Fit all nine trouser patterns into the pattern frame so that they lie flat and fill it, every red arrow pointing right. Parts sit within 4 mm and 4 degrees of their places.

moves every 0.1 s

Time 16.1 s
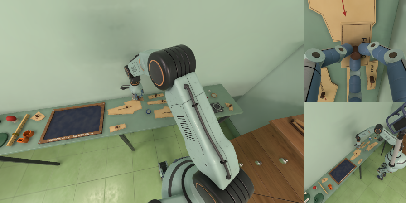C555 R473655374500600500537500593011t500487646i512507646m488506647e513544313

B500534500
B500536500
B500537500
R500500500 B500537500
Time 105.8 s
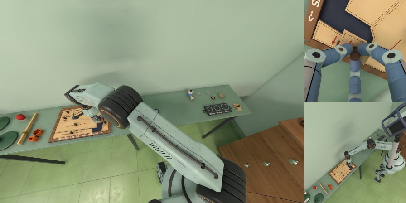C555 R406662334501600499483501599011t500486647i511506647m487507646e476565294

R492517499501501501500
R498511500
R500505500500500501500
hold
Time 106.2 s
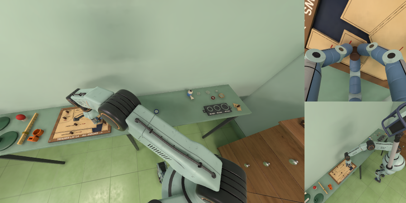C555 R405666334500600500483500599011t500486647i511506647m487507646e474570294

hold
R497503499500500499500
R495505499500500497500
R496506499
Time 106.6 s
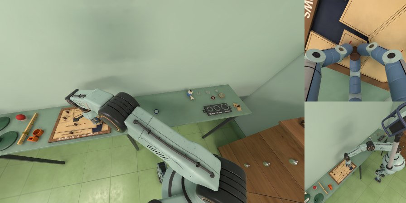C555 R404668334502600500483501599011t500486647i511506647m487507646e473573294

R498506500
R500506500
R500506500
R500504502t500504498m505498498
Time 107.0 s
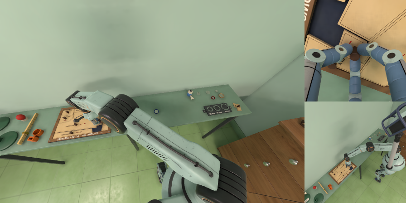C555 R403670334502600500483501599011t500486647i511506647m487507646e472575294

R500503503
R500502502
R500502501
hold
hold
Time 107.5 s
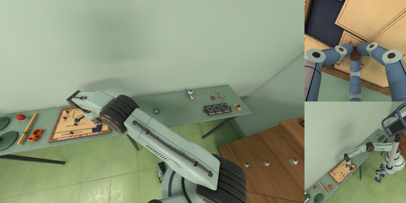C555 R403671334502600500483500599011t500486647i511506647m487508647e472577294

Rt500503499i497498499m504498498
Rt500501500i499499500m501499500
Rt500499500i501501500m499501500
Rt500497500i503502500m497502500
Rt500495500i504503500m496503500
Rt500493500i507504500m494503500
Rt500495500i505503500m497502500
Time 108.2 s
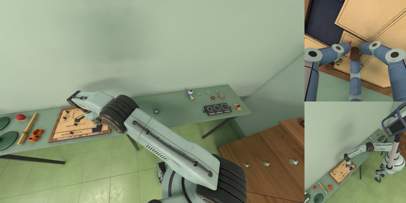C555 R403671334502600500483500599021t500481647i515509647m483510647e472577294

hold
R500499500
R500496500500500501500
R501490500500500503500t500494500i505503500m495502500
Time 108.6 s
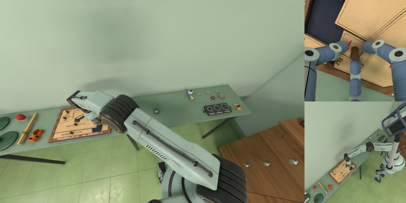C555 R403671334502600500483500599027t500479647i518511647m482511647e472576294

R504480500t500486500i512507500m488507500
R509473501
R521472502500499500500
R534476503500497500500
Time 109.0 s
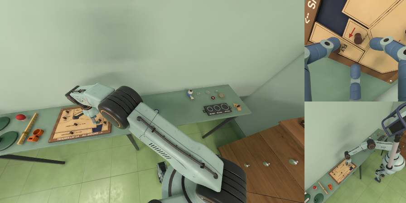C555 R408661335500600500483500598052t500465647i529517647m471517647e477563294

R548484505500496500500
R557492506500496499500m499500500
R563497506500496499500
R564499506500495499500
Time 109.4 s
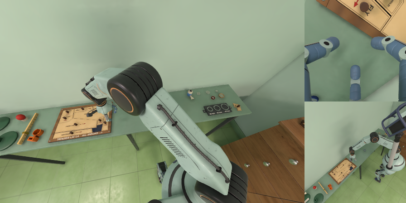C555 R431656337499600501477499597054t500465647i530518647m470518647e491544296

R563500506499495499500
R563501506499496499500
R563500506500496499500
R563500506500495499500
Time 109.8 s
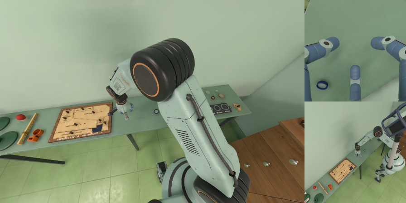C555 R459656339499600500470499595054t500465647i530518647m469518647e506533297

R563500505500495499500
R563500506500496499500
R563500506500496499500
R562500506500495499500
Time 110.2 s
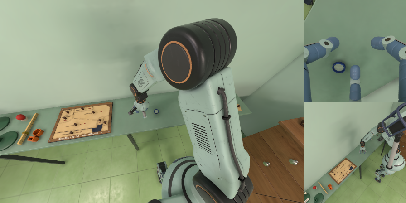C555 R486656341499600500463499593054t500465647i530518647m469518647e519526297

R563500506500495499500
R563500507500496499500
R563500507500496499500
R563500506500495499500
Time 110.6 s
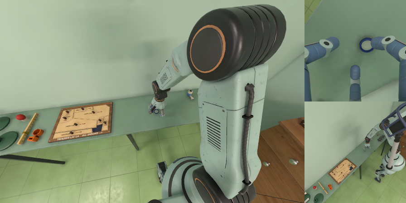C555 R514656343499600500457500590054t500465647i530518647m469518647e532522298

R563500507500495499500
R563500507500496499500
R563500507500496499500
R562500507500495499500
